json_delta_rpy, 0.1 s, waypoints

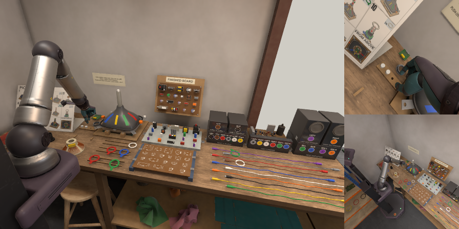R 611 201 85, 0 0 -100, 94 34 0, 15, tips 15 26 124, 15 68 125, 6 44 74, -10 40 66, -21 39 60. Base. Camera -330 -552 708, 87 16 -46, 20 -98 3

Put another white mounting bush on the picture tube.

{"arm": {"position": {"x": 9.7, "y": 30.5, "z": -11.6}, "rotation": {"roll": 0.0, "pitch": 0.0, "yaw": 0.3}, "grip": 0.16, "thumb": {"thumb_x": 0.1, "thumb_y": -0.1, "thumb_z": 0.0}, "index": {"index_x": -0.1, "index_y": -0.5, "index_z": 0.0}, "middle": {"middle_x": 0.2, "middle_y": 0.0, "middle_z": -0.1}, "ring": {"ring_x": -0.1, "ring_y": 0.6, "ring_z": -0.9}, "little": {"little_x": 0.2, "little_y": 0.0, "little_z": 0.0}}, "base": {"forward": -0.2, "left": -0.1, "turn_left": 0.0}}
